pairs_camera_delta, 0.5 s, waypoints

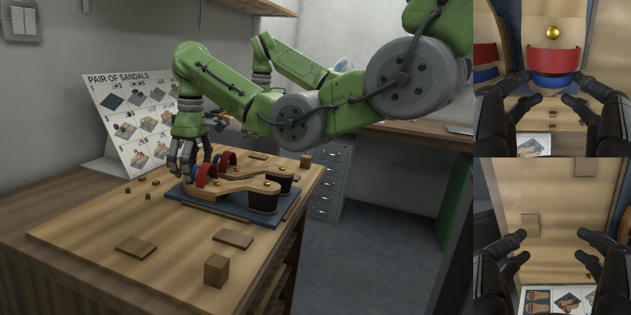R 61 -81 1010, -7 94 33, -41 27 -87, 70, tips 19 -43 147, 18 43 146, -18 42 146, -18 -43 147. L -112 34 778, -5 95 30, -41 26 -87, 55, tips 19 36 147, 18 -35 147, -18 -22 145, -18 22 145. Base. Camera 365, 7 -94 -33

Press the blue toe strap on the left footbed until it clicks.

R: position x=+0 y=+0 z=+0 grip=+1 thumb thumb_x=+0 thumb_y=+0 thumb_z=+0 index index_x=+0 index_y=+0 index_z=+0 middle middle_x=+0 middle_y=+0 middle_z=+0 ring ring_x=+0 ring_y=+0 ring_z=+0 | L: position x=+0 y=-2 z=-1 rotation rx=+0.0 ry=+0.0 rz=+0.1 grip=+9 thumb thumb_x=+0 thumb_y=+3 thumb_z=+0 index index_x=+0 index_y=-5 index_z=+0 middle middle_x=+0 middle_y=-16 middle_z=+1 ring ring_x=+0 ring_y=+16 ring_z=+2 | base forward=+0 left=+0 turn_left=+0.0
